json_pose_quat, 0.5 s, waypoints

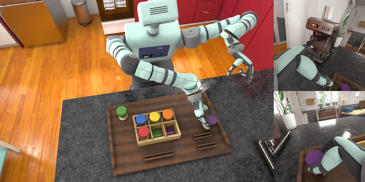R 621 194 86, 39 68 -62, 87 -49 0, 29, tips 13 9 105, 12 64 105, 5 37 59. L 509 311 243, 70 -47 -55, -56 -83 0, 48, tips 12 2 105, 13 -80 105, 5 -37 62. Base. Camera 928 -144 856, -56 1 -83, 10 99 -5
{"right": {"position": [0.621, 0.194, 0.086], "rotation": [0.219, -0.778, -0.452, -0.378], "gripper": 0.029, "thumb": [0.013, 0.009, 0.105], "index": [0.012, 0.064, 0.105], "middle": [0.005, 0.037, 0.059]}, "left": {"position": [0.509, 0.311, 0.243], "rotation": [0.140, 0.841, -0.256, 0.456], "gripper": 0.048, "thumb": [0.012, 0.002, 0.105], "index": [0.013, -0.080, 0.105], "middle": [0.005, -0.037, 0.062]}, "base": [0.000, 0.000, 0.000]}

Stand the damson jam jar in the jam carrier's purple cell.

{"right": {"position": [0.623, 0.171, 0.126], "rotation": [0.207, -0.794, -0.423, -0.385], "gripper": 0.015, "thumb": [0.013, 0.026, 0.102], "index": [0.014, 0.048, 0.102], "middle": [0.005, 0.037, 0.054]}, "left": {"middle": [0.005, -0.036, 0.062]}}
